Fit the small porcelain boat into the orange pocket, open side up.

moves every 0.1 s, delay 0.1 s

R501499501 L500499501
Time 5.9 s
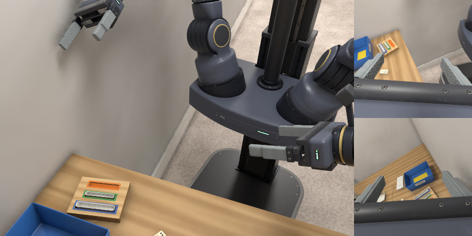C541 R442583413468532411420542543110e513537517 L540609362427544553566526570110e616545392

L492502502500498498500
L479506503500496496489
L464510505499493493500
L453514505499491491484
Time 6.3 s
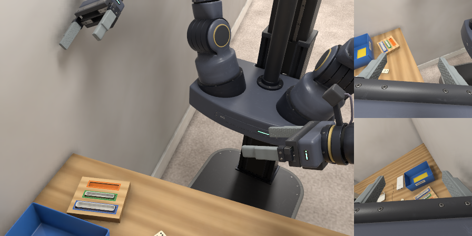C541 R442583413468532411420542543110e513537517 L532612363427548549564522574099e613545391

L447516506499489490500
L446517506499489490482
L447517506499489490500
L448519505499488489483
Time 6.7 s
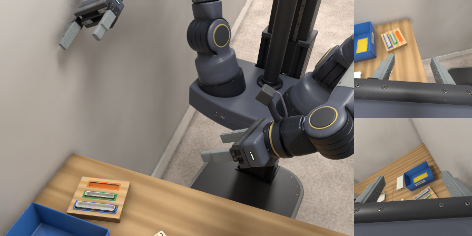C541 R442583413468532411420542543110e513537517 L509619365429559538555514582067e601546390

L448520505499488489500
L448521506499488490483
L448523505499489490500
L449524505499489489485
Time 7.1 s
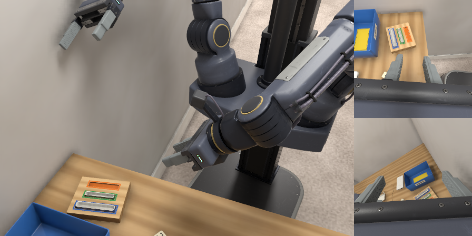C541 R442583413468532411420542543110e513537517 L487628368434570526543506590036e583549391

L450525505498488489500
L451527505498488490500
L453530505499489490500
L456532504499489490500
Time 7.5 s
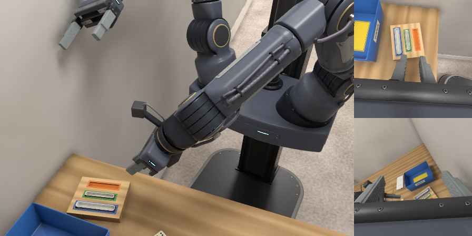C541 R441583413468532411420542543110e513537517 L467639369442580516529502596023e561558398

L460534504499489490500
L468533504499490491500
L478528502499492493500
L486520501499495496500
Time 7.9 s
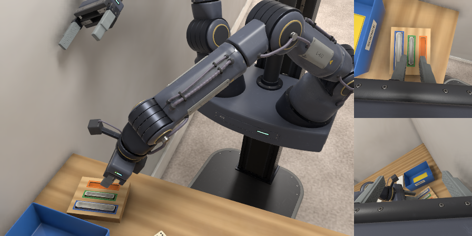C541 R441583413468532411420542543110e513537517 L452653371452587508516500599023e543573404

L494511500499497498500
hold
L501500500
hold
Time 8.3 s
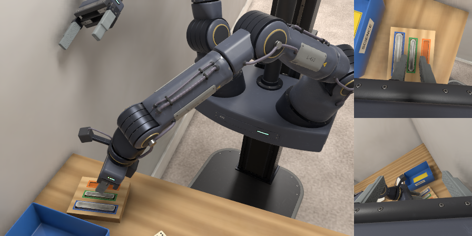C541 R441583413468532411420542543110e513537517 L450656371453588506513500599023e540576405

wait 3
L502498500
hold
hold
L502500501
hold
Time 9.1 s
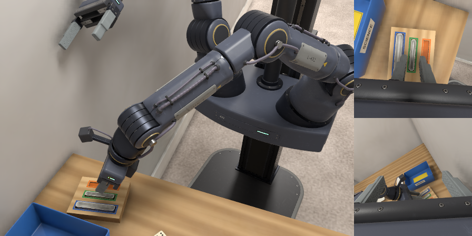C541 R441583413468532411420542543110e513537517 L451656371453588506513500599023e541575405

L501500501
L498506500
L496512500
L495515501
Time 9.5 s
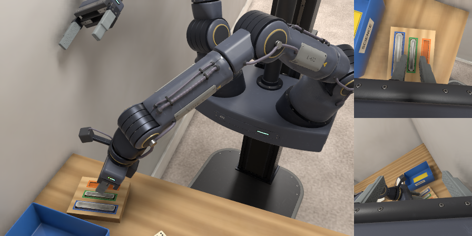C541 R441583413468532411420542543110e513537517 L450658371454588506513500599023e540578405

L494514501
L494512501
L495509501500500500495
L498505501
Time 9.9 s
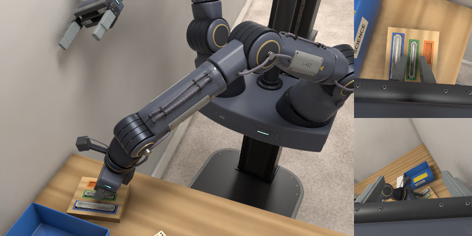C541 R441583413468532411420542543110e513537517 L447664371454588506513500599023e537583405

L499503501
hold
hold
L501499500500500501495
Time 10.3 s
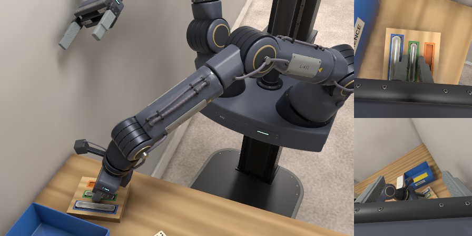C541 R441583413468532411420542543110e513537517 L446666372454589506513500599018e537584404

hold
L502499500500500500496
hold
L501499501500500500497
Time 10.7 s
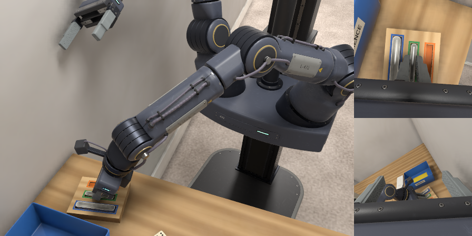C541 R441583413468532411420542543110e513537517 L447666371454588506513500599011e537584404

L501497501
L501495500
L501492500
L501491500500500500497
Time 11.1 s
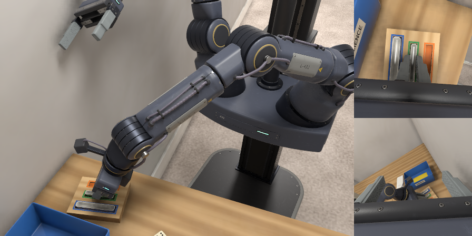C541 R441583413468532411420542543110e513537517 L446664371454588506513500599011e537583404

L501492501
hold
hold
L502499501
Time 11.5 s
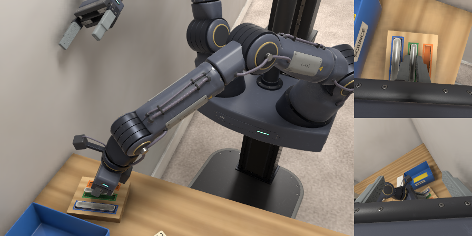C541 R441583413468532411420542543110e513537517 L446662372454588506513500599011e537582405

L502498505
L503497510
L503497515
L503498517
